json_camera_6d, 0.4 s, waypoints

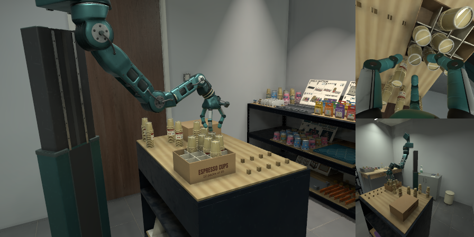R 173 40 1272, 5 97 22, -97 10 -23, 61, tips 0 -39 153, 34 20 152, -34 19 153. Base. Camera 534, -5 -97 -22
{"arm": {"position": [0.173, 0.040, 1.272], "rotation": [0.249, 0.201, -0.947, -0.967, 0.100, -0.234], "gripper": 0.061, "thumb": [0.000, -0.039, 0.153], "index": [0.034, 0.020, 0.152], "middle": [-0.034, 0.019, 0.153]}, "base": [0.000, 0.000, 0.000]}

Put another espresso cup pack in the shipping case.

{"arm": {"position": [0.173, 0.040, 1.272], "rotation": [0.249, 0.201, -0.947, -0.967, 0.099, -0.234], "gripper": 0.061, "thumb": [0.000, -0.039, 0.153], "index": [0.034, 0.020, 0.152], "middle": [-0.034, 0.019, 0.153]}, "base": [0.000, 0.000, -0.032]}
